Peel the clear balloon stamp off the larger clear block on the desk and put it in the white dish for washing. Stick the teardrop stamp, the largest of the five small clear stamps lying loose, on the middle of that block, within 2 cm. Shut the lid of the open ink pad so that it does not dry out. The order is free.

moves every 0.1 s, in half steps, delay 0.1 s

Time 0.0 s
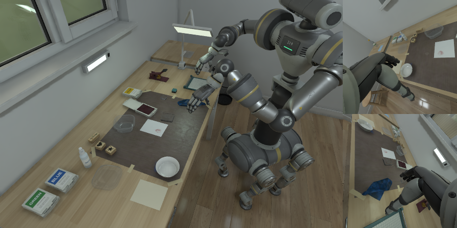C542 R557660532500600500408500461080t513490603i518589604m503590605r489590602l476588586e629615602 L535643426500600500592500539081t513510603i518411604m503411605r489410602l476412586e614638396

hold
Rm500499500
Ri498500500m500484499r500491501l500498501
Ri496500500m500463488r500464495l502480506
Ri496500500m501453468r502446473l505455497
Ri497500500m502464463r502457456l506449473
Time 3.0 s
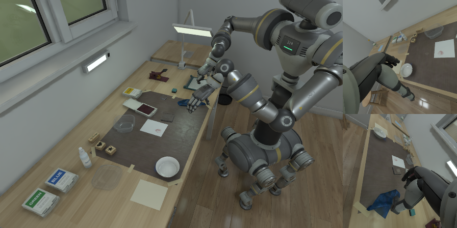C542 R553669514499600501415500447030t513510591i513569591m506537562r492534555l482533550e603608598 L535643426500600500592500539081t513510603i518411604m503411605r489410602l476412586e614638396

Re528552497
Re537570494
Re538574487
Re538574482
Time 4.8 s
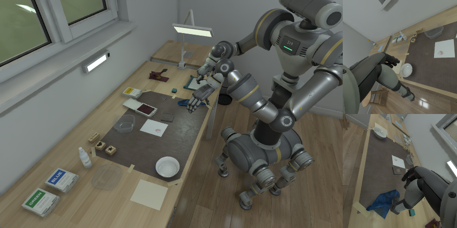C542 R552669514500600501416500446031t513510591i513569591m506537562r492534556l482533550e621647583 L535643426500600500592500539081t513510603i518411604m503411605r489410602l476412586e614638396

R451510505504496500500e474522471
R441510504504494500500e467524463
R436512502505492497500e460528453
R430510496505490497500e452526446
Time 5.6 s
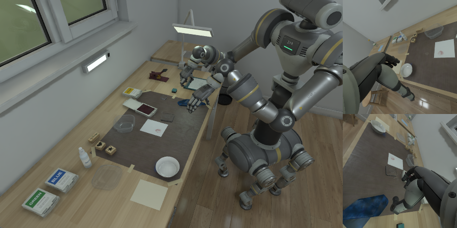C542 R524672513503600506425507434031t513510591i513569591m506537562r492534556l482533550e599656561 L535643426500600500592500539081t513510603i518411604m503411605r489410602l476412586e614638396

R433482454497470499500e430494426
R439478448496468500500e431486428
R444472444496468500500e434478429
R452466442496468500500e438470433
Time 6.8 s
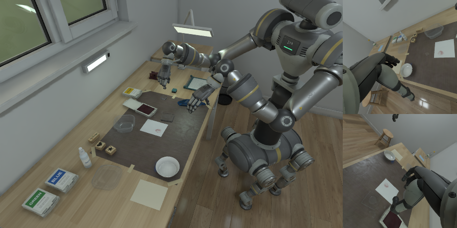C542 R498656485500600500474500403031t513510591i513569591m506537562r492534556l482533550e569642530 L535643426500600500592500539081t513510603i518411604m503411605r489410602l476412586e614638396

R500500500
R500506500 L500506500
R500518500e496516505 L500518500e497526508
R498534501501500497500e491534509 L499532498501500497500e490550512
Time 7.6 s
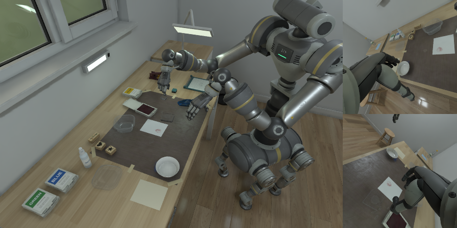C542 R498669485501600501474501403031t513510591i513569591m506537562r492534556l482533550e567655534 L535656426501600501592499539081t513510603i518411604m503411605r489410602l476412586e612655399

R500546500499500498500e489554513 L500546500501500497500e484564504
R500542500e489554513 L499542498e481560503
R498538501e486552512 L500538500e480558501
R500538500e486552512 L500538500e480560501
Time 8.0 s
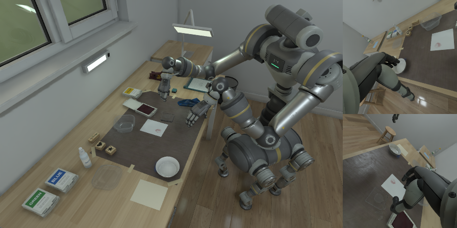C542 R498679485502600501474501403031t513510591i513569591m506537562r492534556l482533550e565667537 L535666426502600501592497539081t513510603i518411604m503411605r489410602l476412586e608669399

R500540500e487552514 L500540500e480558497
R500540500e486550516 L500538500e477548478
R500540500e486548516 L498538501e471522440
R500536500e486546516 L498536501e466502416
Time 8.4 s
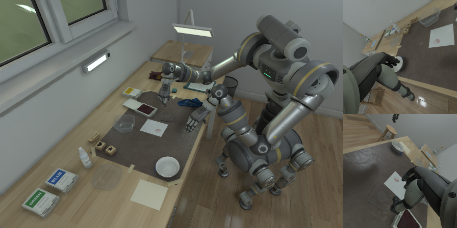C542 R498688485502600501474501403031t513510591i513569591m506537562r492534556l482533550e562678540 L534675426502600501592498539081t513510603i518411604m503411605r489410602l476412586e603679394

R500534500e484544517 L502534499500500500500e464496417
R501534502e486542521 L503536501e462494423
R501532502e485540523 L502534499501500502500e461492430
R500524500499500503500e482534525 L502524499499500503500e458496445
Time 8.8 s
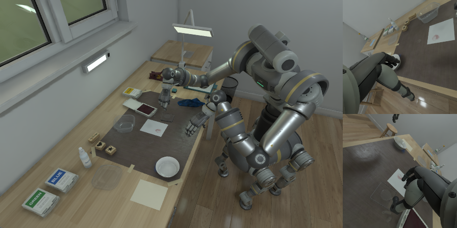C542 R498696485502600501474501403031t513510591i513569591m506537562r492534556l482533550e559688545 L535683426501600501592498539081t513510603i518411604m503411605r489410602l476412586e595678377

R500512500e481524524 L501512502e458500463
R500500500499500503500e488506520 L501500502499500503500e474494480
R500494500e495494512
hold
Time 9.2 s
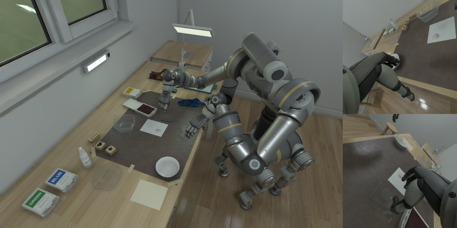C542 R498696485500600500474500403031t513510591i513569591m506537562r492534556l482533550e556690549 L535684426499600500592501539081t513510603i518411604m503411605r489410602l476412586e588677372

L500504500
R499508498499500498500
hold
Lt509494502i500496498m500498500
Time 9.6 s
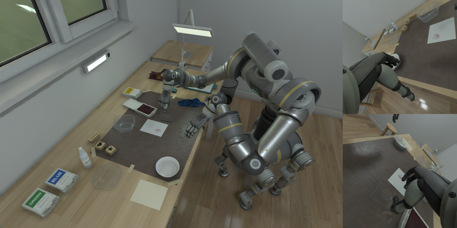C542 R498697485500600500474500403031t513510591i513569591m506537562r492534556l482533550e556690549 L535684426500600500592500539081t513510603i518411604m503411605r489410602l476412586e589677372

Lt536473499i501487494m500491498r500496499l499499499
Lt550447486i503476485m500482495r499490496l497495497
Lt538428469i504474481m500471488r497477487l493489491
Lt501427460i504480483m500474486r496475483l492488489
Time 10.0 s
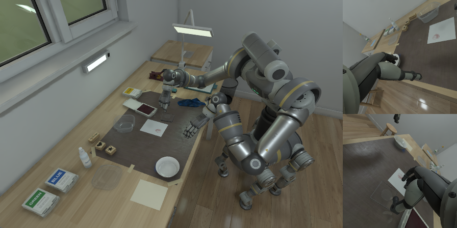C542 R498697485500600500474500403031t513510591i513569591m506537562r492534556l482533550e556690549 L535684426500600500592500539059t564463592i520391593m503391600r488399598l474408583e589677372

Lt486452472i502489489m500483489l493489489
Lt486478486i501497497l496495494
Lt493495498i498506506m500502501r499497497
Lt496507506i493528520m500526514r500512510l499501501
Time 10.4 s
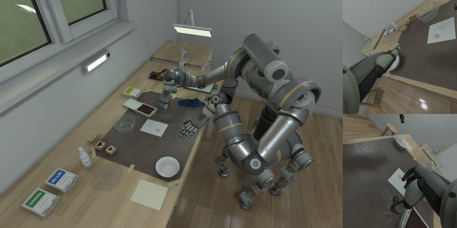C542 R498697485500600500474500403031t513510591i513569591m506537562r492534556l482533550e556690549 L535684426500600500592500539025t551416565i522383585m503375590r485381584l467400576e589677372

Lt491519510i492555523m500569507r503551516l503526512
Lt483531507i495563515m501579479r506580493l510557502
Lt474537498i499548503m502557462r506568463l513562477
Lt479529494i500525498m502522469r505535459l508540464
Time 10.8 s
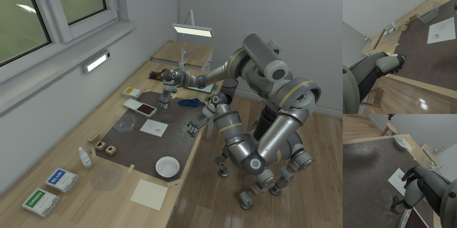C542 R498697485500600500474500403031t513510591i513569591m506537562r492534556l482533550e556690549 L535684426500600500592500539000t534444573i514447608m504458579r490459582l476456579e589677372

Lt485518496m501505487l505512472
Lt494506498i500503499m500502494l503501491
Ri500499500 Lt496503498i500505499m500501495r500500496l501500496
R498500501500498500500 L495506516498506505500l501499497e495492498
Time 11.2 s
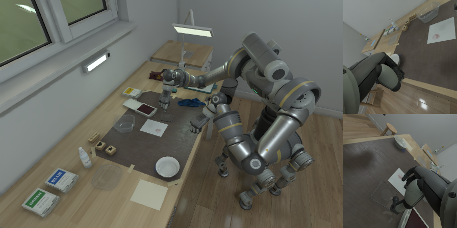C542 R498697485500600500474500403030t513510591i513569591m506537562r492534556l482533550e556690549 L535684426500600500592500539000t519461569i514457605m505464564r492467558l481468552e589677372

R498502501 L488510538498512514500i500504499e490484498
R500504500500494500500 L481514555497518520500i500501500e488492506
R500504500500492500500 L479518565497522524500t500501500e487506518
R500504500500488500500 L477522568498524526500e490514523
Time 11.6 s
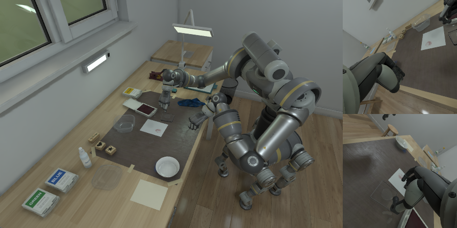C542 R498697485500600500478500403030t513510591i513568591m506537562r492534556l482533550e556690549 L531687437486599499595514527000t518462567i514459605m505464562r492467556l482467550e586676374

R500504500500486500500 L475520569498524526500e491514525
R498504501500484500500 L476520571498524526500e492518529
R498506501500482500500 L478520570499524528500e496526531
R500508500500482500500 L477522568499524528500e498526530
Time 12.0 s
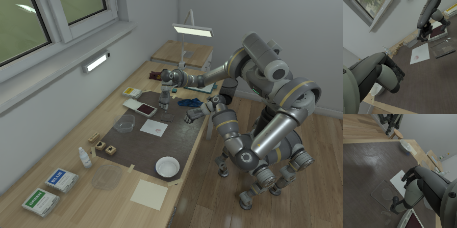C542 R498698485500600500490500401030t513510591i513568591m506537562r492534556l482533550e554689548 L526691453466594502594533509000t518463568i514459605m505464562r492467556l482467550e584680380

R500508500500480500500 L475520569496522527500e495518530
R498506501500480500500 L476520571496522527500e492512529
R498506501500482500500 L475522569498524526500e493512526
R500508500500482500500 L470528563499522525500e494512528
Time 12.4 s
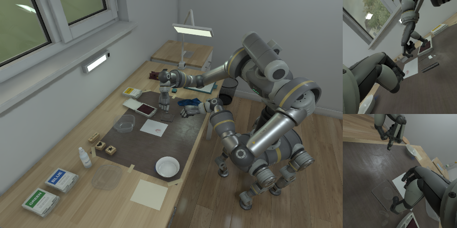C542 R497700485500600500504500400030t513510591i513568591m506537562r492534556l482533550e552688547 L520696468449586507585552492000t518463568i514459605m505464562r492467556l482467550e583683387

R500506500500484500500 L463532560499520523500e492512531
R500504500500488500500 L458536544498514514500e492510531
R499504498500490500500 L452542525499506507500e492508529
R500502500500492500500 L455538514
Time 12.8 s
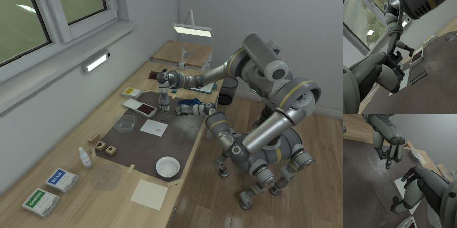C542 R497701485500600500515500401030t513510591i513568591m506537562r492534556l482533550e551687546 L511703479440579512577561483000t518463568i514459605m505464562r492467556l482467550e581685393

R500502500500494500500 L463530508
L477518503
R500500500
hold
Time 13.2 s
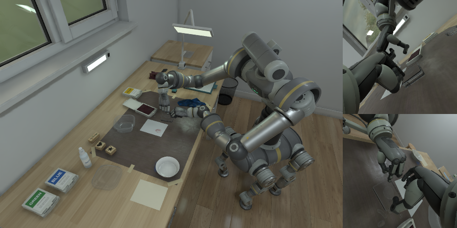C542 R497701485500600500517500401030t513510591i513568591m506537562r492534556l482533550e551687546 L505708480440579512577562483000t518463568i514459605m505464562r492467556l482467550e581686397

hold
L501502511502490499500
L501502524502478499500
L499504532500472500500
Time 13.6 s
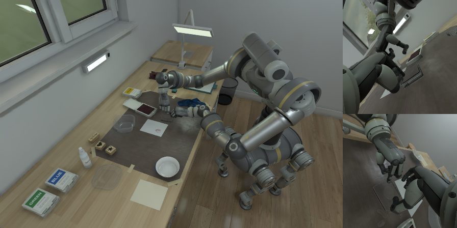C542 R497701485500600500517500401030t513510591i513568591m506537562r492534556l482533550e551687546 L506708482439579509578561490000t518463568i514459605m505464562r492467556l482467550e581688402

L499504532500472500500e491510570
L500502527500478500500
L501500520500484500500
hold
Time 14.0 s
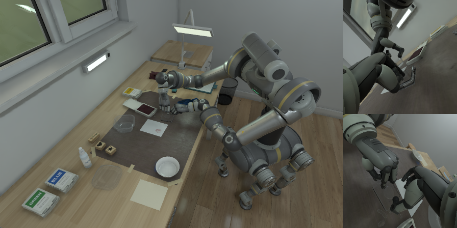C542 R497701485500600500517500401030t513510591i513568591m506537562r492534556l482533550e551687546 L506709488439579498579561504000t518463568i514459605m505464562r492467556l482467550e580690414

hold
hold
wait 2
L500502500
L500504500
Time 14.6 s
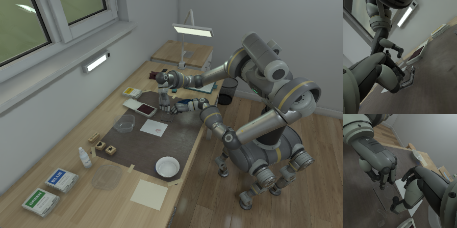C542 R497701485500600500517500401030t513510591i513568591m506537562r492534556l482533550e551687546 L506709488439579498579561504000t518463568i514459605m505464562r492467556l482467550e580690415

L500506500
hold
L500502500
hold
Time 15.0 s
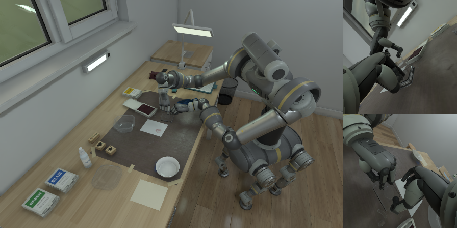C542 R497701485500600500517500401030t513510591i513568591m506537562r492534556l482533550e551687546 L506709488439579498579561504000t518463568i514459605m505464562r492467556l482467550e580690415

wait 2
L500504500
L500506500
L500508500
L500508500
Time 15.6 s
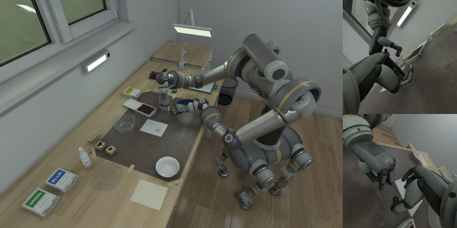C542 R497701485500600500517500401030t513510591i513568591m506537562r492534556l482533550e551687546 L506711488439579498579561504000t518463568i514459605m505464562r492467556l482467550e581691415

L500506500
L500508500i500501500
L500510500
L500500500i500502499
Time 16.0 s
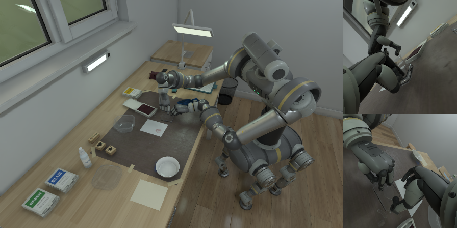C542 R498701485500600500517500401030t513510591i513568591m506537562r492534556l482533550e551687546 L506711488438579498579562504000t518463568i514457605m505464562r492467556l482467550e581691415

Li501503499
hold
Li500501500
Li500502500
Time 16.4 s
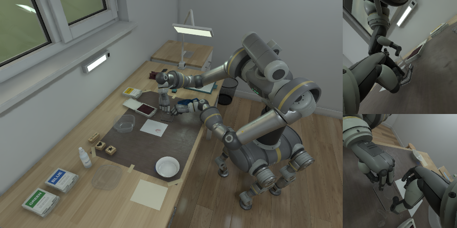C542 R498701485500600500517500401030t513510591i513568591m506537562r492534556l482533550e551687546 L506711488439579498579561504000t518463568i514458605m505464562r492467556l482467550e581691415

Li500503499
Li500504499
L502504499
L504506500
L507510501
L507512501
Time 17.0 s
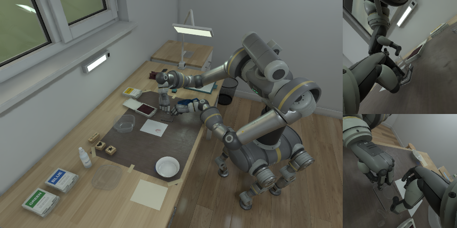C542 R498701485500600500517500401030t513510591i513568591m506537562r492534556l482533550e551687546 L506711488438579498579562504000t518463568i514459605m505464562r492467556l482467550e581691415

L506514499499498498500
L506516499
Li501506498
L504514498i501509497
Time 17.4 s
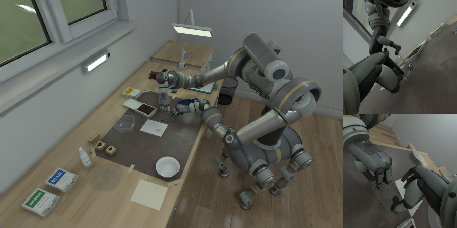C542 R498701485500600500517500401030t513510591i513568591m506537562r492534556l482533550e551687546 L508712488438578497578562505000t518463568i514455606m505464562r492467556l482467550e582692416

Li502510497
Li502511496
Li502511496
hold
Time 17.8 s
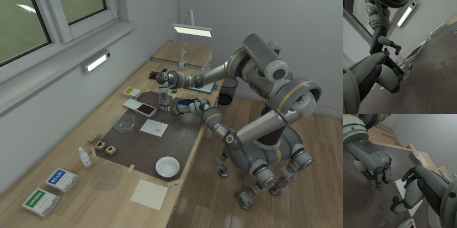C542 R498701485500600500517500401030t513510591i513568591m506537562r492534556l482533550e551687546 L508712488438578497578562505000t518463568i514455606m505464562r492467556l482467550e582692416

L499518498i502514495
L501524497
L501530497
L501534497498500496500
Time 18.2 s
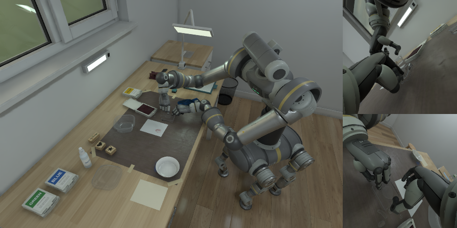C542 R498701485500600500517500401030t513510591i513568591m506537562r492534556l482533550e551687546 L508712489437578498578563505000t518463568i513454606m505464562r492467556l482467550e583693416

L503540496
L501542497
L500544496i503519493
L497546495i504522493
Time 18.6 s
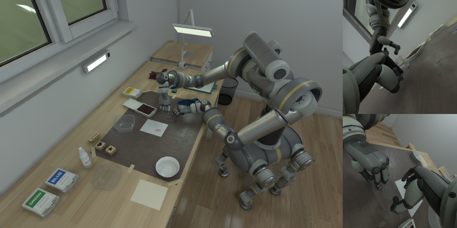C542 R498701485500600500517500401030t513510591i513568591m506537562r492534556l482533550e551687546 L509713489436577498577564505000t518463568i514449607m505464562r492467556l482467550e583693416

L495546496i503525491
L494546497i500526491
L494546492i504529489
L494548489i505530489
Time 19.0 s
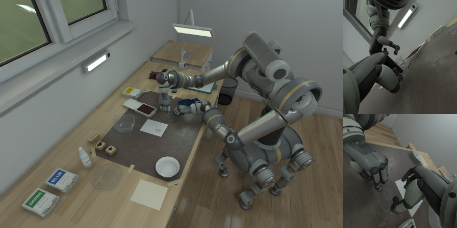C542 R498701485500600500517500401030t513510591i513568591m506537562r492534556l482533550e551687546 L509713490435576498576565505000t518463568i512447607m505464562r492467556l482467550e583694416

Li506532488
Li507534486
hold
Li507535485
hold
R495518503500498500500 L494550489
R494540505500496500500
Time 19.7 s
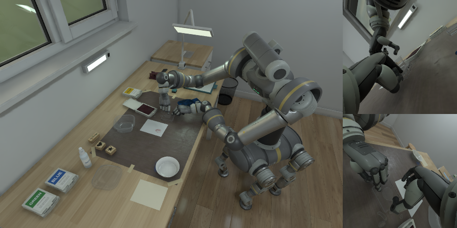C542 R498702485499600500518500402030t513510591i513568591m506537562r492534556l482533550e551688546 L509713489435576498576565505000t518463568i513448607m505464562r492467556l482467550e583694416

R494550505499496498500 Li507535484
R495548503499496498500 Li508535484
R495538503 Li508536484
R496526502 Li508536483
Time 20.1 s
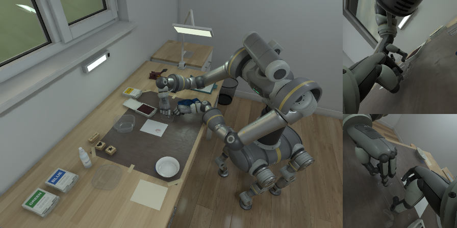C542 R498711486500600500520500402030t513510591i513568591m506537562r492534556l482533550e554690546 L509713489435576498576565505000t518463568i513448607m505464562r492467556l482467550e583694416

R496514500
hold
Li508536482
hold
Li508536482
Li508536482
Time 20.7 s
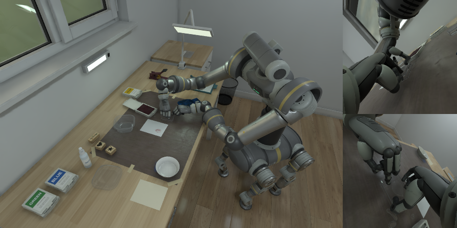C542 R498713486500600500520500402030t513510591i513568591m506537562r492534556l482533550e554690546 L509713489435576498576565505000t518463568i513449607m505464562r492467556l482467550e583694416

R493504499
R491506500
R491506500
hold
hold
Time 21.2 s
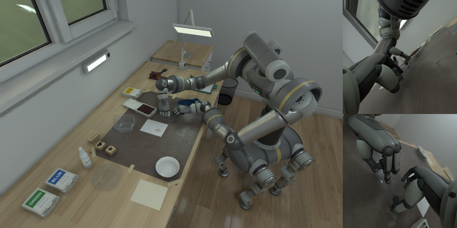C542 R497713486500600500520500402030t513510591i513568591m506537562r492534556l482533550e554690546 L509713489435576498576565505000t518463568i513449607m505464562r492467556l482467550e583694416

hold
R496506500
hold
R496508500
Rt500501500
hold
hold
R499506498
R504506498
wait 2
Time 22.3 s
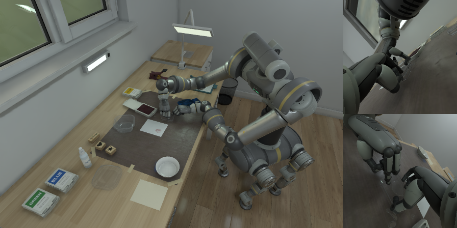C542 R498713486500600500520500402029t513511591i513568591m506537562r492534556l482533550e554690546 L509713489435576498576565505000t518463568i513449607m505464562r492467556l482467550e583694416

Rt500499500
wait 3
Rt501503500i500497500
Rt501505500i501495500
hold
Rt501504500i501495500
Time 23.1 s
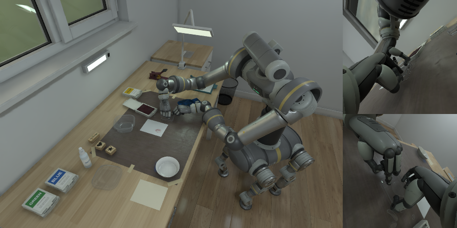C542 R498713486500600500520500402024t513514591i514564591m506537562r492534556l482533550e554690546 L509713489435576498576565505000t518463568i513449607m505464562r492467556l482467550e583694416

Ri500495500
R496506500t500502500i500495500
R497508499i500495500
Rt500502500i500501500
